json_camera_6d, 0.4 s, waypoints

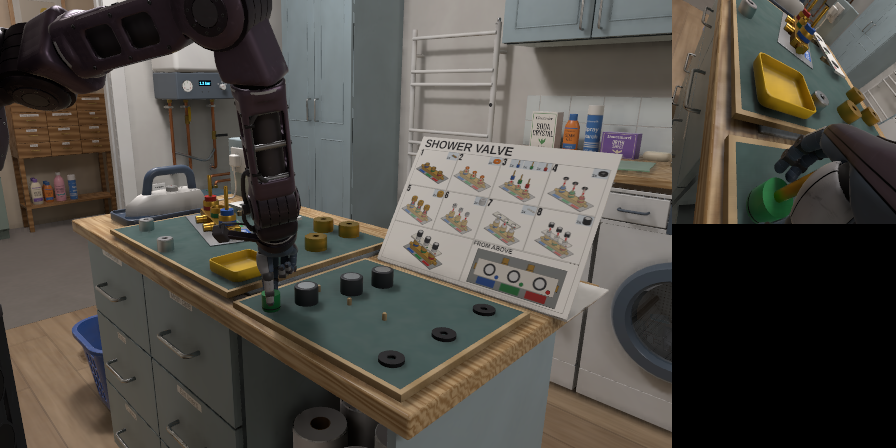R -111 114 847, -1 96 27, -10 -27 96, 44, tips 12 11 105, 20 67 105, 5 68 105, -8 34 56, -18 33 50. Base. Camera 372, 0 -96 -27
{"arm": {"position": [-0.111, 0.114, 0.847], "rotation": [-0.995, 0.021, -0.099, -0.101, -0.266, 0.959], "gripper": 0.044, "thumb": [0.012, 0.011, 0.105], "index": [0.020, 0.067, 0.105], "middle": [0.005, 0.068, 0.105], "ring": [-0.008, 0.034, 0.056], "little": [-0.018, 0.033, 0.050]}, "base": [0.000, 0.000, 0.000]}

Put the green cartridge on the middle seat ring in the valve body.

{"arm": {"position": [-0.110, 0.114, 0.846], "rotation": [-0.995, 0.022, -0.098, -0.101, -0.263, 0.960], "gripper": 0.021, "thumb": [0.012, 0.023, 0.105], "index": [0.020, 0.055, 0.105], "middle": [0.005, 0.055, 0.105], "ring": [-0.008, 0.034, 0.055], "little": [-0.017, 0.032, 0.050]}, "base": [0.000, 0.000, 0.000]}
